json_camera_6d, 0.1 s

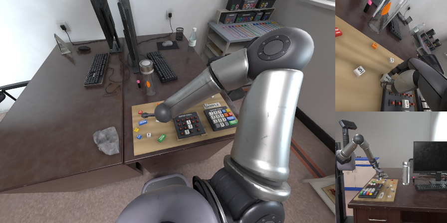R 0 26 589, 0 57 82, 25 -79 55, 7, tips 13 27 105, 12 55 106, 5 38 54, -9 35 49. Base. Camera 573, 0 -57 -82
{"arm": {"position": [0.000, 0.026, 0.589], "rotation": [-0.967, -0.209, 0.143, 0.253, -0.792, 0.555], "gripper": 0.007, "thumb": [0.013, 0.027, 0.105], "index": [0.012, 0.055, 0.106], "middle": [0.005, 0.038, 0.054], "ring": [-0.009, 0.035, 0.049]}, "base": [0.000, 0.000, 0.000]}

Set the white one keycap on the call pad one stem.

{"arm": {"position": [0.029, 0.044, 0.576], "rotation": [-0.759, -0.531, 0.377, 0.651, -0.623, 0.433], "gripper": 0.000, "thumb": [0.014, 0.036, 0.102], "index": [0.014, 0.045, 0.103], "middle": [0.005, 0.038, 0.054], "ring": [-0.009, 0.035, 0.048]}, "base": [0.000, 0.000, 0.000]}
